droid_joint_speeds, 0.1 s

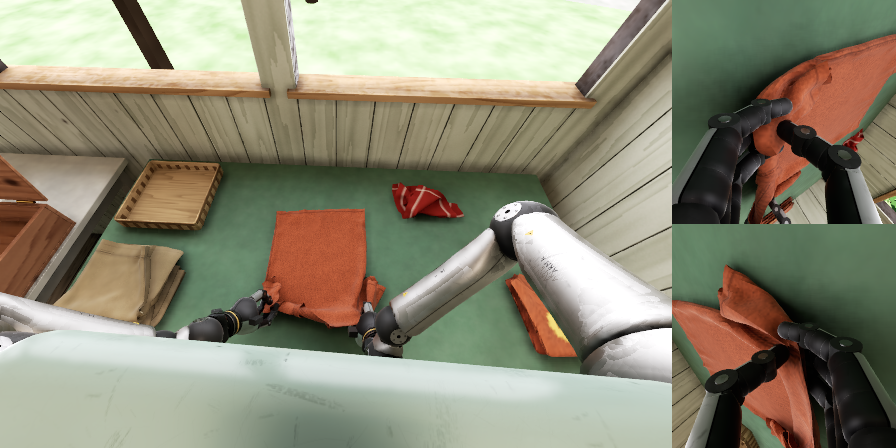R joints 64 12 -139 114 -32 -78 -9, 313 -59 44, 56 10 -82, -83 1 -56, 2, tips 0 -4 142, 23 4 144, 0 15 148, -23 6 146. L joints 39 65 -122 117 33 -31 -103, 323 221 50, 54 -31 -78, 82 1 57, 3, tips 0 2 141, 23 -2 144, 0 -18 148, -23 -6 145. Torso joints 910. Base. Head 5 57. Camera 123 7 823, 54 4 -84, 8 -100 0

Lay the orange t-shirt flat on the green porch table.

[0.00, 0.00, 0.00, 0.00, 0.00, 0.00, 0.00, 0.62, 0.000, -0.018, -0.001, 0.000, 0.000, 0.000, 0.000, 0.011, -0.008, 0.000, 0.045, -0.002, 0.00, 0.00, 0.00, 0.00, 0.00, 0.00, 0.00, 0.58, 0.000, 0.047, -0.003, 0.000, 0.000, 0.000, 0.000, -0.027, -0.006, 0.000, -0.048, 0.000, 0.000, 0.000, 0.000, 0.00, 0.00, 0.00]
